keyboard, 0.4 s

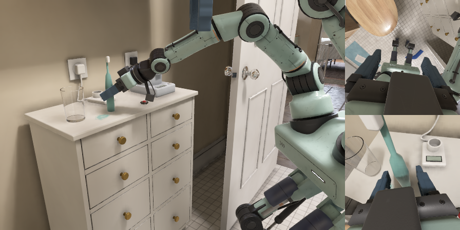R -225 244 909, -82 53 19, 22 0 97, 60. L 64 12 663, 0 100 0, -11 0 99, 94. Camera 1128, 0 34 94, 100 0 0

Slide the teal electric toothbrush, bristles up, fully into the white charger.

R> a1
